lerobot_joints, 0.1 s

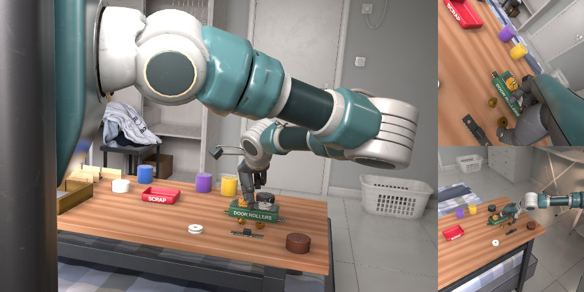R joints 21 74 -39 106 39 -46 38, 525 -375 86, 9 -13 -99, 100 4 9, 27, tips 16 18 124, 15 76 126, 6 43 74, -10 40 66, -22 40 59. Torso joints 715. Camera -478 -177 432, 97 -11 -20, -10 -99 6
{"j1.pos": 21.4, "j2.pos": 73.6, "j3.pos": -38.8, "j4.pos": 106.3, "j5.pos": 39.0, "j6.pos": -46.1, "j7.pos": 37.6, "grip.pos": 28, "thumb_x.pos": 15.6, "thumb_y.pos": 17.9, "thumb_z.pos": 124.5, "index_x.pos": 15.3, "index_y.pos": 75.9, "index_z.pos": 125.6, "middle_x.pos": 6.4, "middle_y.pos": 43.5, "middle_z.pos": 74.0, "ring_x.pos": -9.6, "ring_y.pos": 40.0, "ring_z.pos": 65.6, "little_x.pos": -21.6, "little_y.pos": 39.6, "little_z.pos": 59.4, "t1.pos": 715.2}

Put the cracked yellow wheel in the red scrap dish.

{"j1.pos": 27.6, "j2.pos": 70.6, "j3.pos": -41.5, "j4.pos": 100.2, "j5.pos": 46.8, "j6.pos": -43.2, "j7.pos": 19.5, "grip.pos": 28, "thumb_x.pos": 15.5, "thumb_y.pos": 18.0, "thumb_z.pos": 124.3, "index_x.pos": 15.1, "index_y.pos": 76.6, "index_z.pos": 125.5, "middle_x.pos": 6.4, "middle_y.pos": 43.4, "middle_z.pos": 73.9, "ring_x.pos": -9.6, "ring_y.pos": 40.0, "ring_z.pos": 65.4, "little_x.pos": -21.2, "little_y.pos": 39.5, "little_z.pos": 58.7, "t1.pos": 715.2}
